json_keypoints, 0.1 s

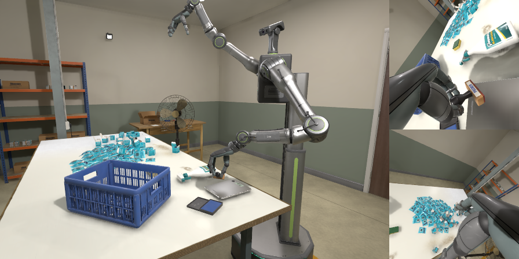R 709 30 1734, 0 0 -100, 100 0 0, 114, tips 18 -13 147, 25 124 148, 5 125 149, -15 125 145, -33 123 122. L 346 495 877, 14 20 -97, -98 19 -10, 21, tips 19 -30 149, 25 -70 150, 4 -67 150, -15 -60 145, -32 -63 130. Camera 176 1616 1310, 25 -95 -17, -97 -25 0
{"right": {"points": [709.2, 30.5, 1854.1, 641.8, 30.2, 1734.3, 776.0, 30.2, 1734.0], "thumb": [17.7, -12.7, 147.0], "index": [25.1, 124.1, 148.4], "middle": [4.7, 124.6, 149.1], "ring": [-14.9, 125.1, 144.7], "little": [-33.4, 123.0, 122.4]}, "left": {"points": [329.7, 470.0, 993.3, 326.1, 498.4, 875.0, 365.7, 490.6, 878.9], "thumb": [18.9, -29.8, 148.6], "index": [24.7, -69.5, 149.8], "middle": [4.4, -66.8, 150.0], "ring": [-14.7, -60.5, 144.6], "little": [-32.3, -63.5, 130.1]}}

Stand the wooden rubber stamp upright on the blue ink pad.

{"right": {"points": [709.2, 30.3, 1853.9, 642.0, 30.1, 1734.0, 776.2, 30.1, 1733.9]}, "left": {"points": [350.3, 466.3, 991.2, 349.3, 509.3, 878.4, 374.8, 508.3, 880.7], "thumb": [19.6, -52.1, 142.8], "index": [24.0, -56.5, 145.0], "middle": [5.4, -59.6, 146.5], "ring": [-14.7, -60.4, 144.6], "little": [-32.4, -63.4, 130.1]}}
